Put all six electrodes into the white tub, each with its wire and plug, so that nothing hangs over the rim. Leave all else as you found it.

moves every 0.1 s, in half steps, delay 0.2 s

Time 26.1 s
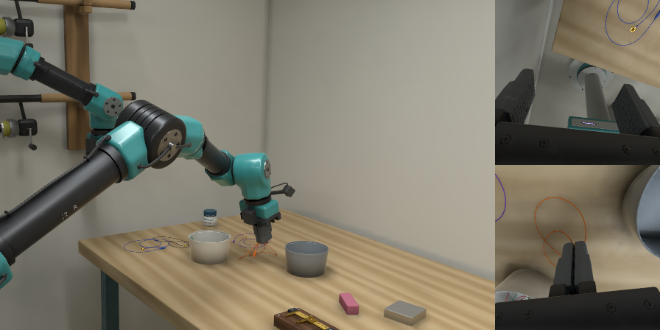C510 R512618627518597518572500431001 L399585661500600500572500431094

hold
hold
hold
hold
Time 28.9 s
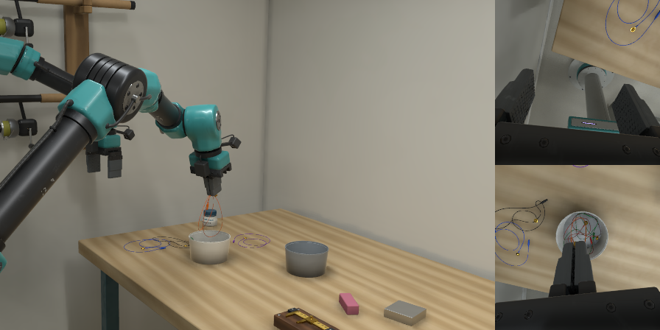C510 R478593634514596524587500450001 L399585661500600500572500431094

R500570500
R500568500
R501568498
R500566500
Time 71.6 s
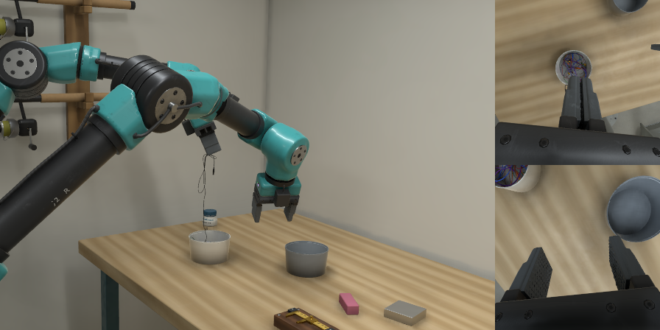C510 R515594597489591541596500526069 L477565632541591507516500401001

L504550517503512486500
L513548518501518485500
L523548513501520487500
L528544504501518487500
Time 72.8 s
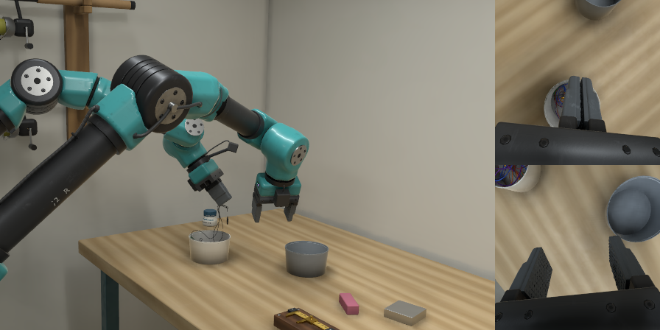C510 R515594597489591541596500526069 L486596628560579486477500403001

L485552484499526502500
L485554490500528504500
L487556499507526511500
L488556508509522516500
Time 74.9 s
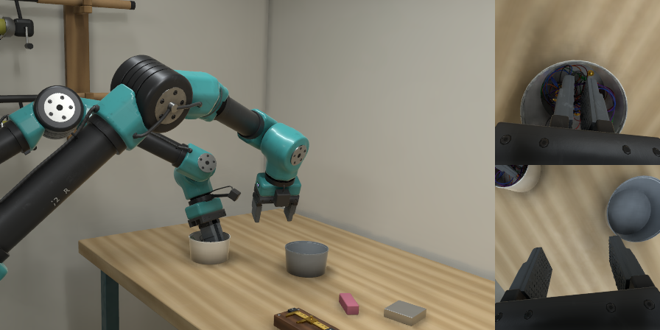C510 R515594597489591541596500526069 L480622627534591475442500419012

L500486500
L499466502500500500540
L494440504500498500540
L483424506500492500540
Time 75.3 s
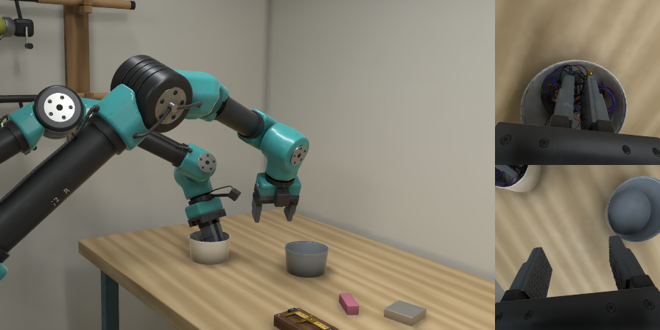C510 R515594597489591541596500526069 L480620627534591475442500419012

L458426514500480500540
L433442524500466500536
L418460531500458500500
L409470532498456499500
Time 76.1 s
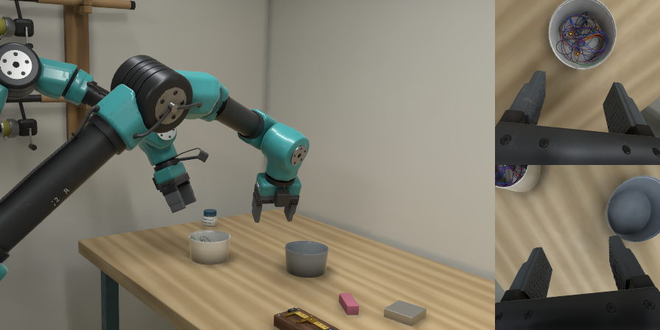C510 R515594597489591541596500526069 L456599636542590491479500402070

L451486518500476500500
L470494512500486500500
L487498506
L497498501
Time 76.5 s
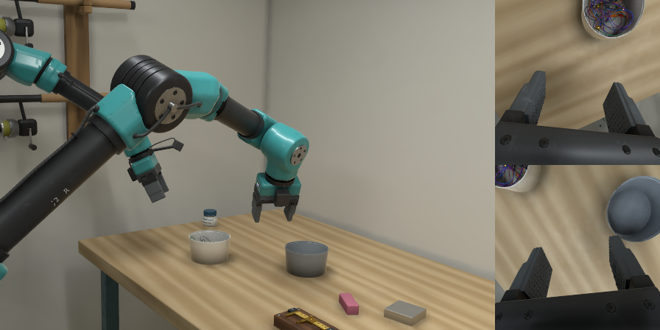C510 R514594597489591541596500526069 L441594641543590502505500400070

hold
L500500500
hold
hold
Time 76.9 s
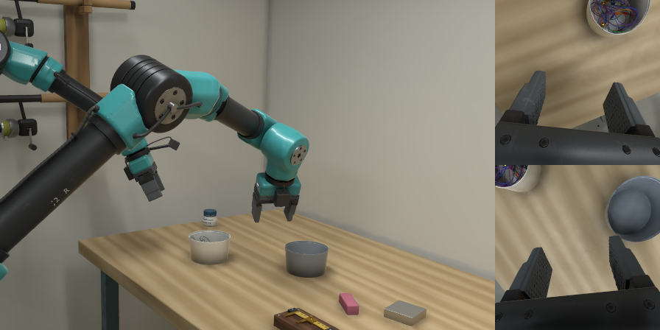C510 R515594597489591541596500526069 L439594642543590503507500400070

hold
hold
hold
hold
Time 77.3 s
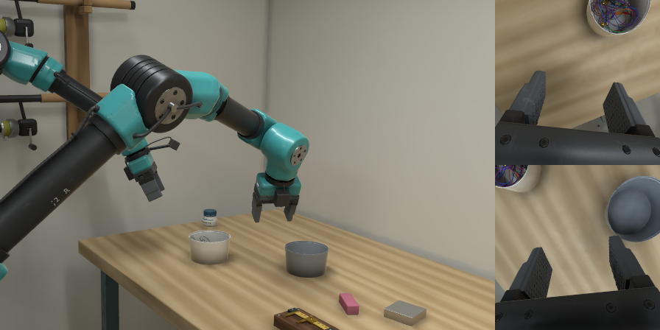C510 R515594597489591541596500526069 L439594642543590503507500400070

hold
hold
hold
hold
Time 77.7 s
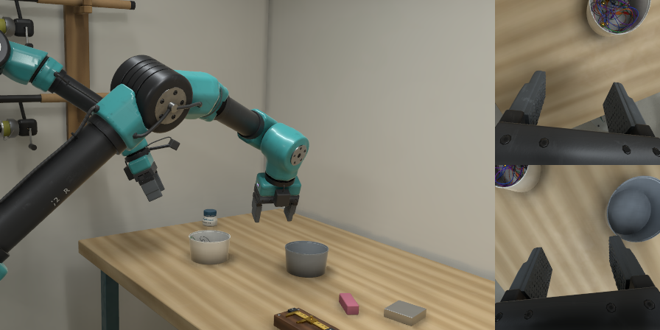C510 R515594597489591541596500526069 L439594642543590503507500400070

done
